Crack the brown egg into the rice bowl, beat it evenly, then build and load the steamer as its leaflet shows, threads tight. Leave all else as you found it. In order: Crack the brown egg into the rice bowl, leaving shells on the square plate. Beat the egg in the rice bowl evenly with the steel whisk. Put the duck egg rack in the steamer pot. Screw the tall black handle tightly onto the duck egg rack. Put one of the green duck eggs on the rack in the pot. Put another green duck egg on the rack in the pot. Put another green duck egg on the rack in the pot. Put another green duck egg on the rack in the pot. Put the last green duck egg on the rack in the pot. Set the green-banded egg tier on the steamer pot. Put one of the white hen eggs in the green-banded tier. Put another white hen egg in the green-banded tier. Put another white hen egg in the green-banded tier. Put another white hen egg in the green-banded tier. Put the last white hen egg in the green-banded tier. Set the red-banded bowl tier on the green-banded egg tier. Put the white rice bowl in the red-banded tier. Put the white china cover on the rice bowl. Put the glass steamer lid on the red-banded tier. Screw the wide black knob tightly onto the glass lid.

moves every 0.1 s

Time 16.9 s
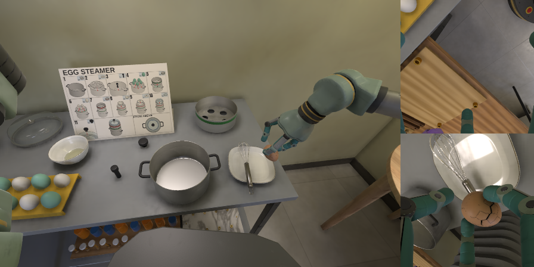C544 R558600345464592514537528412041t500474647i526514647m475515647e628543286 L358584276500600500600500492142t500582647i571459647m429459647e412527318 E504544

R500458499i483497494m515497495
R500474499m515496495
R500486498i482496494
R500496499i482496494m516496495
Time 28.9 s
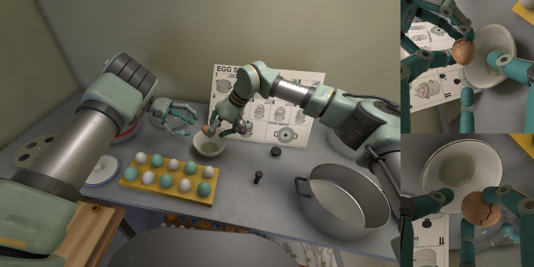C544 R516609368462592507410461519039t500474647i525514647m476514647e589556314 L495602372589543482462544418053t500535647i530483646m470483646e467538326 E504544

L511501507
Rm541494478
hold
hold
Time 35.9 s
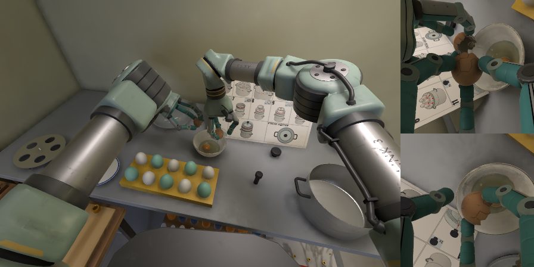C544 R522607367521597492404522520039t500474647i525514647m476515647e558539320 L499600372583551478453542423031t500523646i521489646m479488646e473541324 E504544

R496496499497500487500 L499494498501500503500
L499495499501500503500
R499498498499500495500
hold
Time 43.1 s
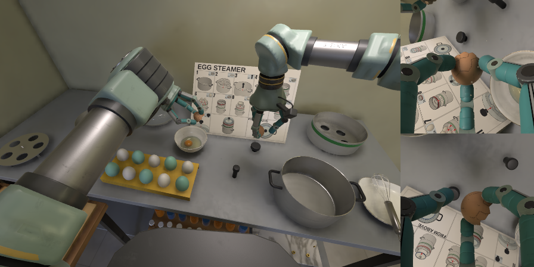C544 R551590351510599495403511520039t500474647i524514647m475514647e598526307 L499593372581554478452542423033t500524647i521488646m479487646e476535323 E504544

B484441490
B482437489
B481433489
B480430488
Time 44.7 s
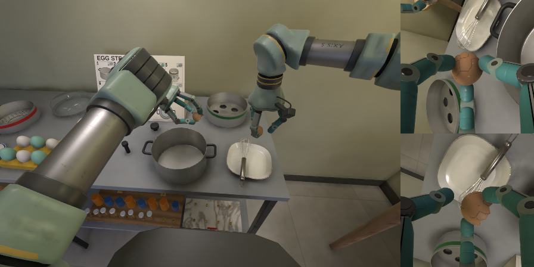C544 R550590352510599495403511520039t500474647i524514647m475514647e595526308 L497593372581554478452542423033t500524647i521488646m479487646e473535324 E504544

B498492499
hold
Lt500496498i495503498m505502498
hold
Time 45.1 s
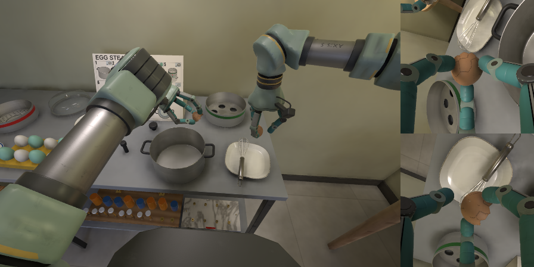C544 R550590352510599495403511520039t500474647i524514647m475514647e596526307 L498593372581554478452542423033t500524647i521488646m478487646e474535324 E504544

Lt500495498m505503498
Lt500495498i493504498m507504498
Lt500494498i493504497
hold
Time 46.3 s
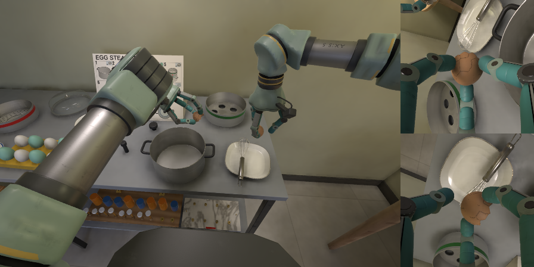C544 R550590351510599495403511520039t500474647i524514647m475514647e597526307 L498593372581554478452542423032t500524646i521488646m479487646e475535323 E504544

hold
Li493504497
hold
hold
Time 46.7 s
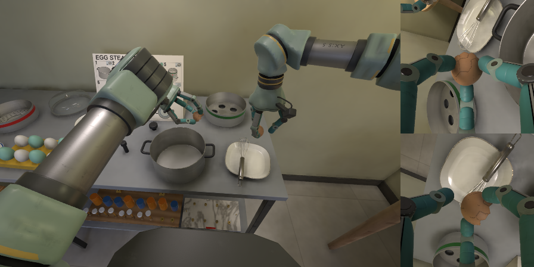C544 R551590351510599495403511520039t500474647i524514647m475514647e597526307 L498593372581554478452542423032t500523646i521488646m479487646e475535323 E504544

hold
hold
hold
hold
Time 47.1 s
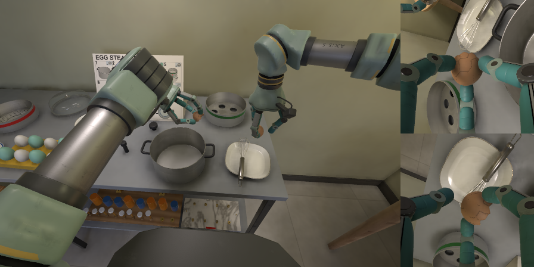C544 R551590351510599495403511520039t500474647i524514647m475514647e597526307 L498593372581554478452542423032t500523646i521488646m479487646e475535323 E504544

R506511504
R513524510
R520537515
R522541517
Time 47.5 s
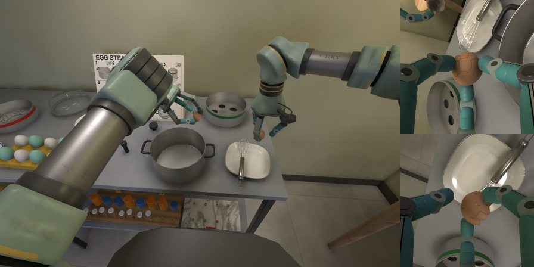C544 R555599355510599495403511520039t500474647i524514647m475514647e598530308 L498593372581554478452542423032t500523646i521488646m479487646e475535323 E504544

R523543518
R522543517
R516541512
R509539507
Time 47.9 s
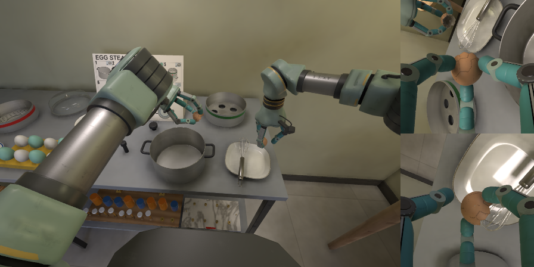C544 R562614361510599494403511520039t500474647i524514647m475514647e599540309 L498593372581554478452542423032t500523646i521488646m479487646e475535323 E504544

R503535502
R500531500
R499524499
R499518499
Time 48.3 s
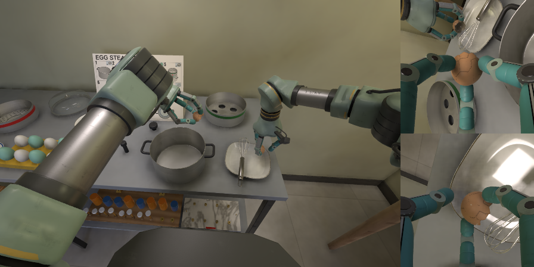C544 R563625362510599495403511520039t500474647i524514647m475514647e598548310 L498593372581554478452542423032t500523646i521488646m479487646e475535323 E504544

R499510498
hold
hold
hold
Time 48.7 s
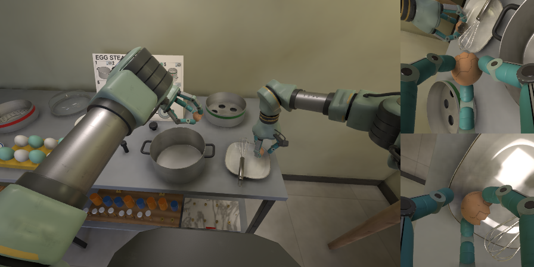C544 R563627361510599495403511520039t500474647i524514647m475514647e598550310 L498593372581554478452542423032t500523646i521488646m479487646e475535323 E504544

hold
hold
hold
hold
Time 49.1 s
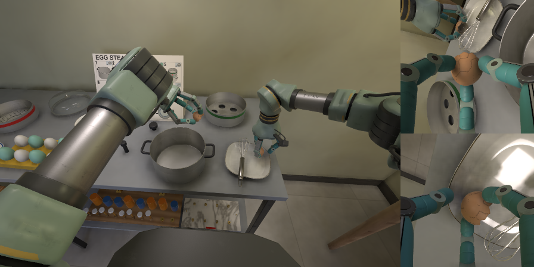C544 R563627361510599495403511520039t500474647i524514647m475514647e598550310 L498593372581554478452542423032t500523646i521488646m479487646e475535323 E504544

hold
hold
hold
hold
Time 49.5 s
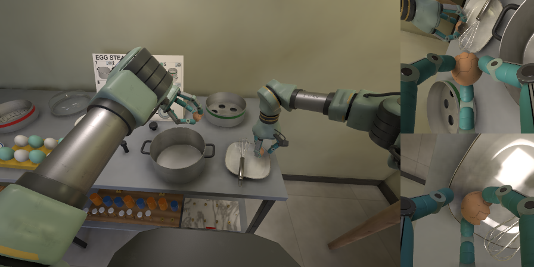C544 R563627361510599495403511520039t500474647i524514647m475514647e598550310 L498593372581554478452542423032t500523646i521488646m479487646e475535323 E504544

hold
hold
hold
hold
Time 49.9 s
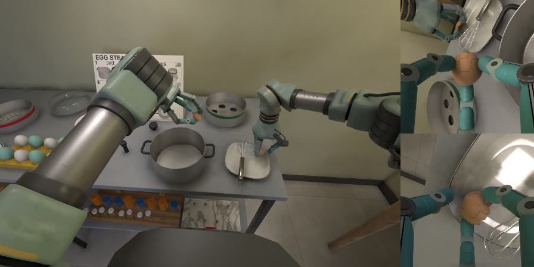C544 R563627361510599495403511520039t500474647i524514647m475514647e598550310 L498593372581554478452542423032t500523646i521488646m479487646e475535323 E504544

hold
hold
hold
hold
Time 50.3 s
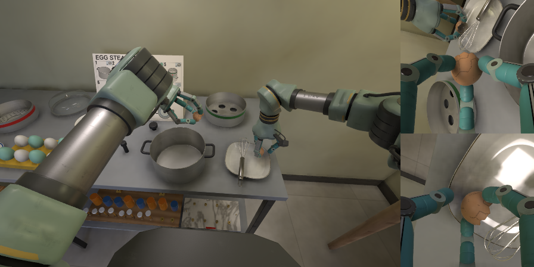C544 R563627361510599495403511520039t500474647i524514647m475514647e598550310 L498593372581554478452542423032t500523646i521488646m479487646e475535323 E504544

Rt500498500i462493479m540496478
Rt500490500i468498482m533500482
Rt500482500i476503487m525506486
Ri479505488m522506487
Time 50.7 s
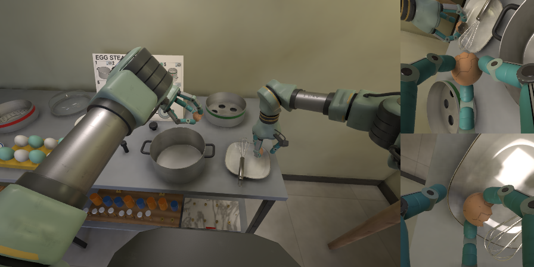C544 R563627361510599495403511520048t500465647i525515646m476519646e598550310 L498593372581554478452542423032t500523646i521488646m479487646e475535323 E504544

Ri481506490m520505489
Ri483506492m519501491
Ri485505494m517499493
Ri487505495m514496494
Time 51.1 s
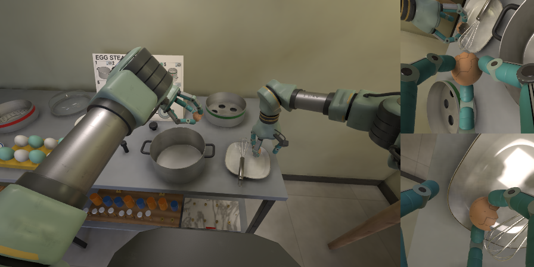C544 R563627361510599495403511520062t500455647i526522643m476531643e598550310 L498593372581554478452542423032t500523646i521488646m479487646e475535323 E504544

Ri488505497m512495496
Ri491503498m510494497
Ri493502499m508494498
Ri495501500m506494499
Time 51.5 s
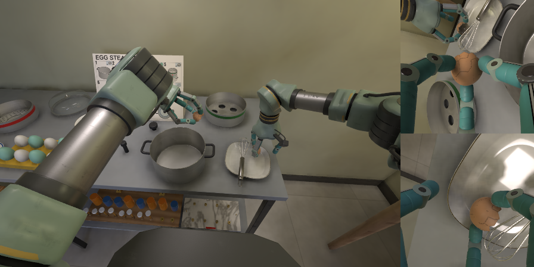C544 R563627361510599495403511520063t500455647i527525644m475528643e598550310 L498593372581554478452542423032t500523646i521488646m479487646e475535323 E504544

Ri497501500m504495500
Ri499500501m502496501
Ri500499501m500497502
Ri502499501m498498502
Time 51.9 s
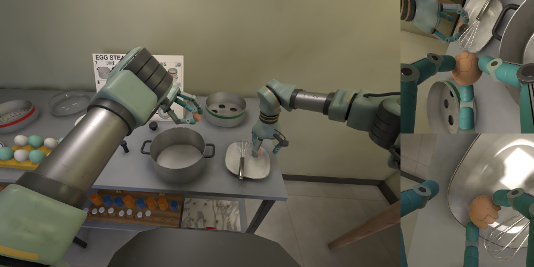C544 R563627361510599495403511520063t500455647i529526645m474523645e598550310 L498593372581554478452542423032t500523646i521488646m479487646e475535323 E504544

Ri503499501m496499501
Ri505499501m492498501
Ri508498501m490499501
Ri508498501m491500501
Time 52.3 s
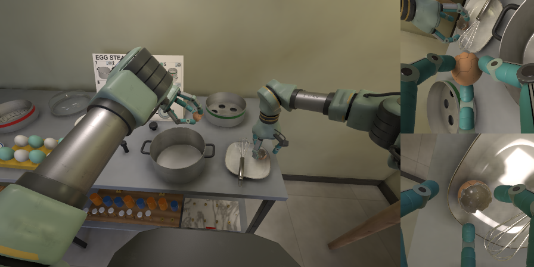C544 R563627361510599495403511520068t500455647i535524647m466521647e598550310 L498593372581554478452542423032t500523646i521488646m479487646e475535323 E504544

Ri506498500
Rm497501500
hold
R499494499
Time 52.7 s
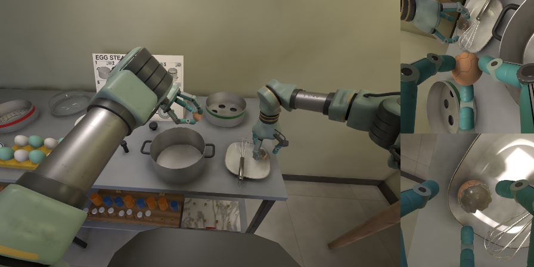C544 R563627361510599495403511520073t500455647i539522647m462522647e598550310 L498593372581554478452542423032t500523646i521488646m479487646e475535323 E504544

R499488499
R499477499
R500467499
R500459499
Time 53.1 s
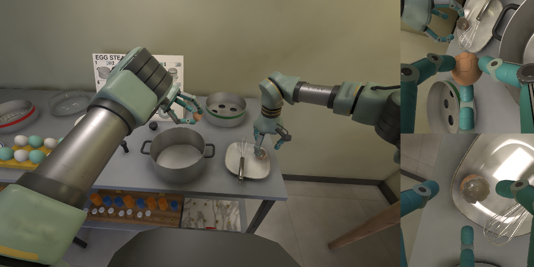C544 R563619362510599495403511520073t500455647i539522646m462522647e599546310 L498593372581554478452542423032t500523646i521488646m479487646e475535323 E504544

R500458499
R499468498
R499482499
hold
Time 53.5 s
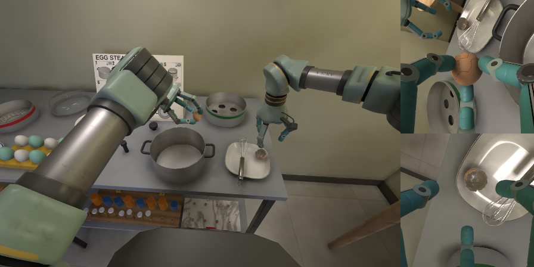C544 R563609362510599495403511520073t500455647i539522646m461522647e599539309 L498593372581554478452542423032t500523646i521488646m479487646e475535323 E504544

R499498499
hold
Rt500502500i499499500m502499500
R497499497500490500500t500510500i491495500m509495500
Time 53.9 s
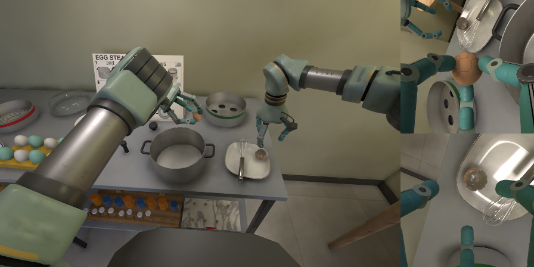C544 R563609362510599495403511520072t500456647i539522647m462522647e599539309 L498593372581554478452542423032t500523646i521488646m479487646e475535323 E504544

R494499494500476500500t500512500i490494500m510494500
R490500490500461501500t500513500i490494500m511494500
R488500488499452502500t500506500i491495500m505497500
R486500488499447502500t500505500i496498500m505497500
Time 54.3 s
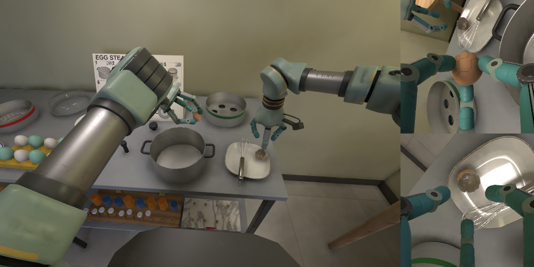C544 R560610359510599499404510474046t500469647i527515647m473516647e600537308 L498593372581554478452542423032t500523646i521488646m479487646e475535323 E504544

R486500488499446502500i499500500m501499500
R487500487499446502500t500506498i496498498m506496498
R487500487498446502500t500501500i498499500m502499500
R487500487498446501500
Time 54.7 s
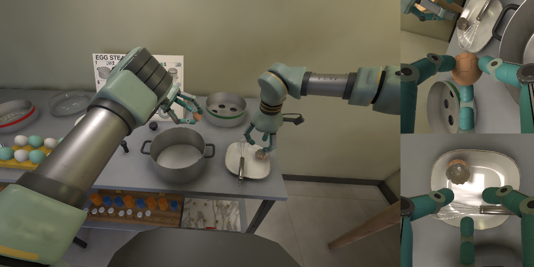C544 R555610355507600503439507421038t500473646i524514646m476513646e602536307 L498593372581554478452542423032t500523646i521488646m479487646e475535323 E504544

R486500488498446501500
R487500488498446501500t500499500
R487500488498446501500
R487500488498446500500
